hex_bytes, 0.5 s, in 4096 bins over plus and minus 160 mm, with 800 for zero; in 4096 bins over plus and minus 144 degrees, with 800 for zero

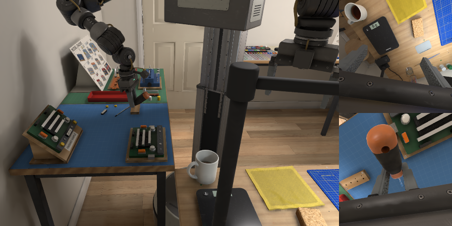R -151 464 965, 14 99 -2, -18 0 -98, 27. L 298 227 524, 0 100 0, 81 0 -59, 110. Camera 590, 1 47 88, 100 -2 0

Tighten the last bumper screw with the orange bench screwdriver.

DE6A8874F784A5B8BDFFF800800800800800800000
